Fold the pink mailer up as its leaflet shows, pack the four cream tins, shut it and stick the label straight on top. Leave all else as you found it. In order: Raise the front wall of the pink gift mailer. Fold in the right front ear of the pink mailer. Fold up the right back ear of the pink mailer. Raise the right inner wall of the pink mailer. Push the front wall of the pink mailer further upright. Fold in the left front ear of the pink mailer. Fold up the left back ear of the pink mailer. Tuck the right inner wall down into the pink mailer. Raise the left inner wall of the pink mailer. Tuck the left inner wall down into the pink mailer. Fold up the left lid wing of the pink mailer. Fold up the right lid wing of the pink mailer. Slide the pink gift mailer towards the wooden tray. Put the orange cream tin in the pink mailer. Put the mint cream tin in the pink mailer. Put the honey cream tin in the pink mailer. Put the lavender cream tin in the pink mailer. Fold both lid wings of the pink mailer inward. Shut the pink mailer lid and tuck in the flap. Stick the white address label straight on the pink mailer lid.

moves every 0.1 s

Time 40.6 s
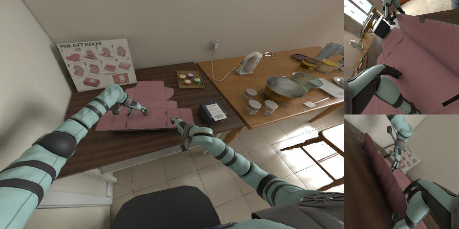C551 R508634339480593529446464576030t513510591i513568591m505537563e589616268 L450638364479597508405481476080t513511603i518411604m503410605e417583289 E489543

R495492520502498501500
R492490526501491501500
R488489530500484501500
R482489526500481500500t500501500 Lm505503502
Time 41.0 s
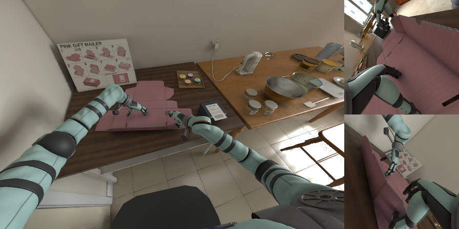C551 R505631350474593528437462568030t513510591i513568591m505537563e591609282 L450638364479597508405481476080t513511603i518411604m503411605e417583289 E489543

R478489519499481499500
R479491510498484498500
R481493503498488498500 Lm505502502
R482495499497490497500
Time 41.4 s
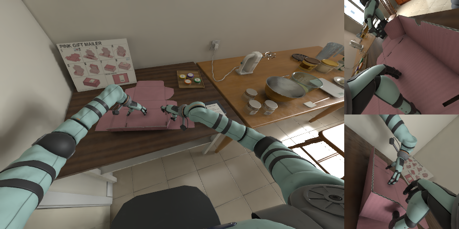C551 R496627354471594519422465552029t513510591i513568591m505537563e590597297 L450639364479597507405481476080t513511603i518411604m504411605e417583289 E489543

R482496498496490496500 L496513496
R482498497496490496500
R482499495495490497500 Lm504502503
R482500492493489498500
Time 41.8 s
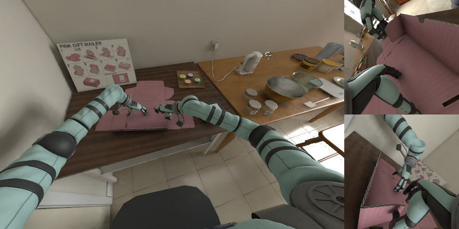C551 R488627352474596509413472541029t513511591i513568591m505537563e584591305 L450639364479597507405481476080t513511603i518411604m504411605e417583289 E489543

R482501490492489498500 Lm504501503
R483502489492489498500
R484503488493489497500t501500499
R486504487493489497500
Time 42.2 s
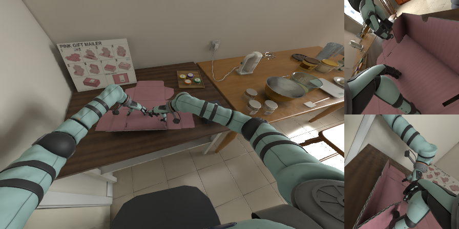C551 R482628347477597494406480528029t513511591i513568591m505537563e577588310 L450638364479597507405481476080t513511603i518411604m504411605e417583289 E489543

R486506486493489497500
R487509485493489496500
R489510484493490496500
R493508487495494497500
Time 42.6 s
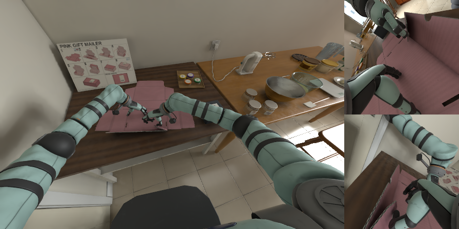C551 R477632340484597481402487514029t513511590i513568591m505537563e570587312 L450638364479597507405481476080t513511603i518411604m504410605e417583289 E489543

R496504493497498498500t500499500 Lm504501503
R501498502500502500500
R505491510503505502500
R508486516506507503500
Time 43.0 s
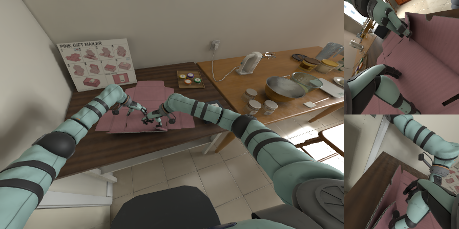C551 R477631340484597481402487516029t513511591i513568591m505537563e570587313 L450638364479597508405481476080t513511603i518411604m504410605e417583289 E489543

R510484519507510504500
R513487518508511504500
R516490516508512504500
R519491513508513503500
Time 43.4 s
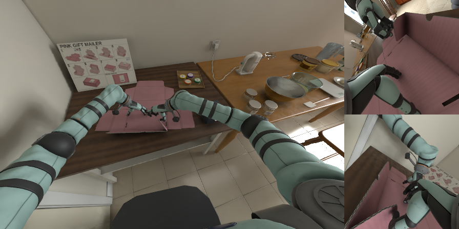C551 R482625348476597496407479529029t513510591i513568591m505537563e579586311 L450638364479597508405481476080t513511603i518411604m504410605e417583289 E489543

R522489510508514503500
R527482502508514503500
R532478496508513502500
R530486502507508499500
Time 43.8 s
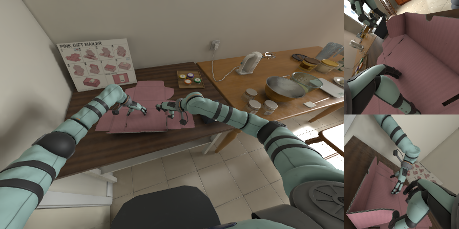C551 R494618350473596513416470545029t513510591i513568591m505537563e592586304 L450638364479597508405481476080t513511603i518411604m504410606e417583289 E489543

R525498514505502496500
R522506527503498493500 Lm504500502
R520510536502497492500
R517512543502497492500
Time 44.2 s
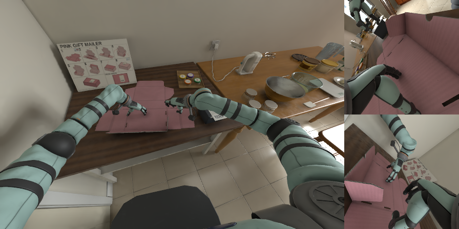C551 R505619360481596519413475543029t513510591i513568591m505537563e596581306 L450638364479597508405481476080t513511603i518411604m503411606e417583289 E489543

R514513546502497492500
R509515545503498493500
R505516541504499495500 Lm504500501
R502519537505501496500
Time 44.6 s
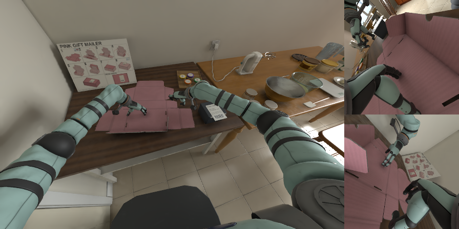C551 R510626380490597522410482539029t513510591i513568591m505537563e587579312 L450638364479597508405481476080t513511603i518411604m503411605e417583289 E489543

R499524534506502497500
R497528532508503499500 Lm505500502
R498530529508504500500
R499520517505504500500
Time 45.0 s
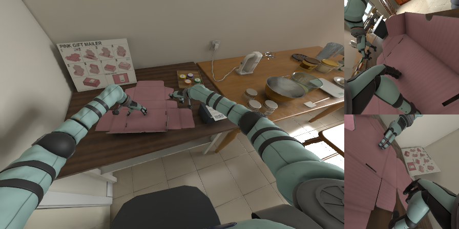C551 R510637394493595532411479540029t513510591i513568591m505537563e574584313 L450639364479597507405481476080t513511603i518411604m503410605e417583289 E489543

hold
R498501500
hold
hold
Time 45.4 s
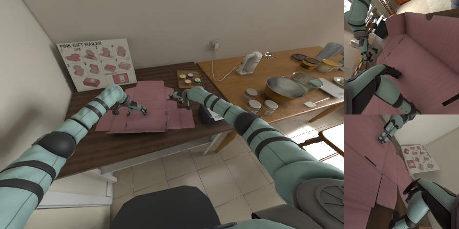C551 R510639395493594534412479542029t513510591i513568591m505537563e572585313 L450639364479597507405481476080t513511603i518411604m504410605e417583289 E489543

hold
Lm504500503
R499500499
hold
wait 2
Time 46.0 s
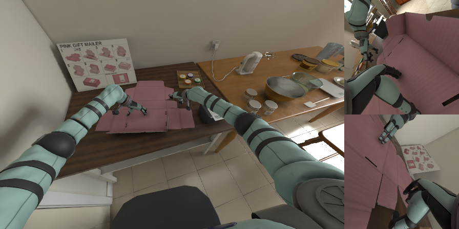C551 R510639395493594534412479542029t513510591i513568591m505537563e572585313 L450638364479597507405481476080t513511603i518411604m504410605e417583289 E489543

R499506500
R498512500500499499500
R498511500
R497507501
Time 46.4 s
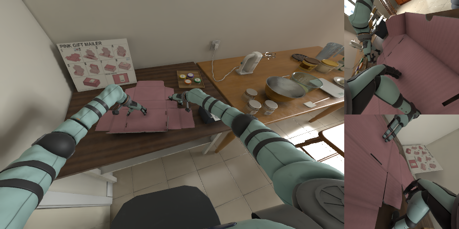C551 R509643395494594534411479541029t513510591i513568591m505537563e570587313 L450638364479597508405481476080t513511603i518411604m504410605e417583289 E489543

R495504500
R495503500 Lm504500502
R494503500t501500500
R493503500
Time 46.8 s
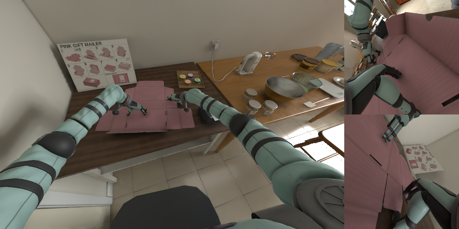C551 R507644395494594534411480541029t512511590i513568591m505537563e567587314 L450638364479597508405481476080t513511603i518411604m503410605e417583289 E489543

R494502500
R496501500500500501500t502500500
R497495500502499504500t503500500
R496487499504497507500 Lm504499501
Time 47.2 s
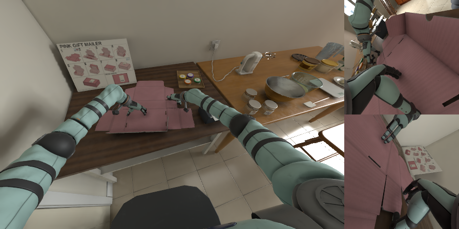C551 R507642395490593535411476539031t511509591i513568591m505537563e567587313 L450638364479597508405481476080t513511603i518411604m504411606e416583289 E489543

R494481498506496510500t504501500
R492479498507496512500t504502499
R488478499507496513500t504504499
R483478499507496512500 Lm504498502
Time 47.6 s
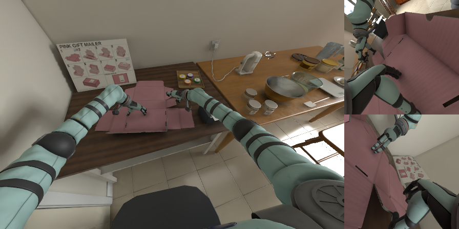C551 R503633395473586543415458530031t513509591i513568591m505537563e571591310 L449638364478597507405481476080t513511603i518411604m503411605e416583289 E489543

R478480500506495509500
R472485500505494505500t504504499
R468492501503494499500 Lm505497502
R469497501502494493500t502502499
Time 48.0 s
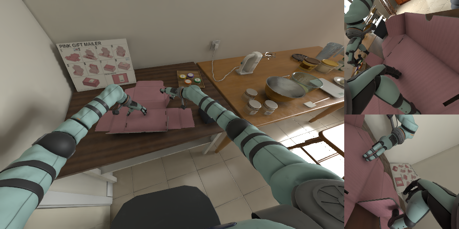C551 R492627395467583545413454520027t516512590i513568591m505537563e566591311 L450638364479597507405481476080t513511603i518411604m504411605e417583289 E489543

R471500500501494490500 Lm504497502
R472504500501494489500t499500499
R471510500504495488500
R471516500507496488500t498498500
